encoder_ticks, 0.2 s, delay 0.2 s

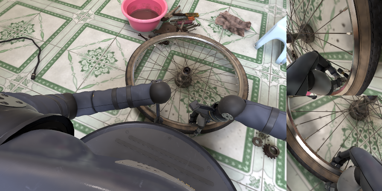R joints 63 39 -102 110 56 -60 61, 368 -90 61, -50 -3 -87, 81 35 -47, 35, tips 15 19 124, 23 70 126, 6 69 125, -10 43 56, -22 42 51. L joints 23 24 -59 110 -2 -99 -7, 433 161 78, 12 76 -64, -66 55 52, 0, tips 18 -37 124, 18 -54 125, 7 -45 62, -10 -43 56, -22 -42 51. Torso joints 10. Camera 109 26 702, 43 19 -88, 40 -92 0
2767,2490,889,3296,2686,1366,2747,35,15,19,124,23,70,126,6,69,125,-10,43,56,-22,42,51,2307,2322,1382,3297,2023,921,1965,0,18,-37,124,18,-54,125,7,-45,62,-10,-43,56,-22,-42,51,10

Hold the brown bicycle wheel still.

2768,2491,891,3298,2682,1367,2751,20,21,57,111,21,49,119,5,52,118,-10,43,56,-22,42,51,2310,2327,1419,3296,2084,925,1950,0,21,-50,120,18,-43,121,6,-45,62,-11,-44,55,-22,-42,51,10
